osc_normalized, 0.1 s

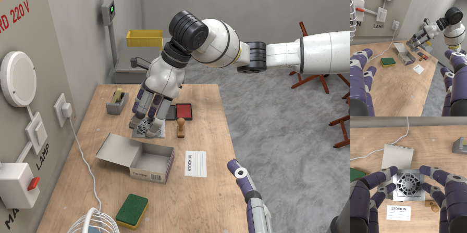R 809 152 160, 41 15 -90, 34 -94 0, 60, tips 29 -43 234, 29 43 235, -29 54 237, -29 -54 237. L 516 501 235, 73 -66 -16, -56 -72 42, 202, tips 29 117 235, 29 -117 234, -29 -117 234, -29 117 234. Camera 438 858 749, 27 -76 -59, -94 -34 0

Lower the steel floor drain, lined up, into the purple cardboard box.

[-0.075, 0.095, -0.014, -0.004, -0.002, -0.098, 0.40, 0.000, 0.000, 0.000, 0.000, 0.000, 0.000, 0.000, -0.012, -0.004, 0.000, 0.012, -0.007, 0.000, 0.000, 0.000, 0.000, 0.000, 0.000, -1.00, 0.000, 0.000, 0.000, 0.000, 0.000, 0.000, 0.000, 0.000, 0.000, 0.000, 0.000, 0.000]
